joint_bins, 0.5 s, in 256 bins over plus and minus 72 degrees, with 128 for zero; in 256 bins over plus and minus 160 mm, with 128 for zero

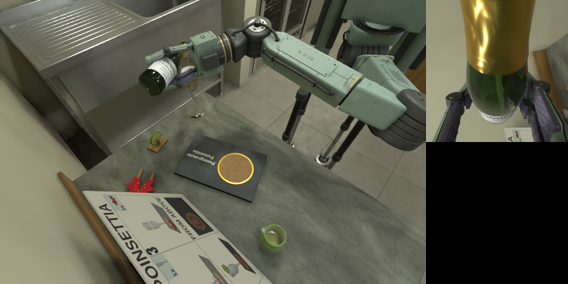R joints -24 101 73 123 149 64 23, 709 -396 1129, 77 -63 -13, 1 22 -98, 53. Torso joints 606. Base. Camera 1008 -44 1434, -49 -35 -80, -53 85 -4

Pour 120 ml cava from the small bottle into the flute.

128 129 128 128 129 128 129 90 128 128 128 128
